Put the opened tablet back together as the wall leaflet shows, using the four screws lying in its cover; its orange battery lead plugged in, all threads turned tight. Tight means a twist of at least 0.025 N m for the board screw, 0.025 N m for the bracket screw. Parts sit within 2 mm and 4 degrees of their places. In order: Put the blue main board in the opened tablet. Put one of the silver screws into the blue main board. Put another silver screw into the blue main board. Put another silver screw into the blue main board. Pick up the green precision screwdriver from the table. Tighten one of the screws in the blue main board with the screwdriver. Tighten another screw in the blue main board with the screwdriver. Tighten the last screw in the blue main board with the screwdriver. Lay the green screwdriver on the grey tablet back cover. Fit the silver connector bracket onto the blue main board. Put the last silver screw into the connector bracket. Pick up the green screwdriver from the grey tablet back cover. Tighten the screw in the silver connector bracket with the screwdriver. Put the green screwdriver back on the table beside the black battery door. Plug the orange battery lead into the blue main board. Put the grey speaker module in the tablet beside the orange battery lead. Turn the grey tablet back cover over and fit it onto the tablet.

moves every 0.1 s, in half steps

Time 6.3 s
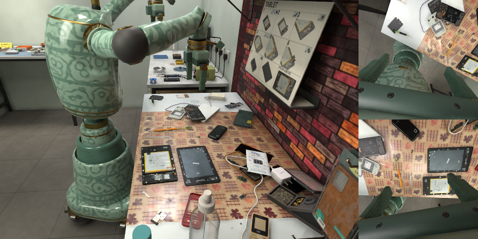C529 R517570453501600500535500406110e469526398 L474540532499600500534500406110e444486599

hold
L498500500 B500500505
B500500518
R498498500 B500500535
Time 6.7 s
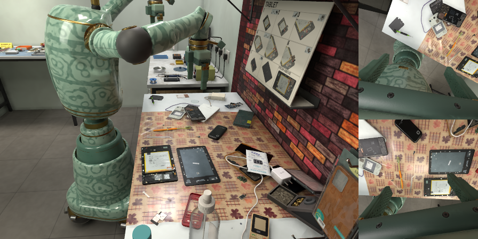C529 R519571457501600500538500407110e472526400 L473540535499600500537500407110e443486600

B500500550
B500500560
B500500567
B500500569
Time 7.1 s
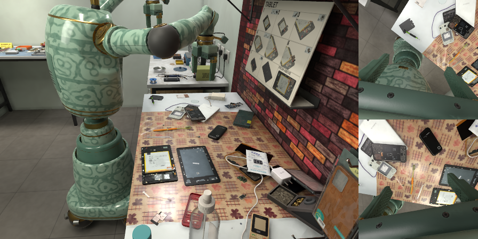C529 R527570481501600500554500416110e490526415 L468540550499600500553500415110e428486607

B500500564
B500500554
L500498498 B500500540
B500500523
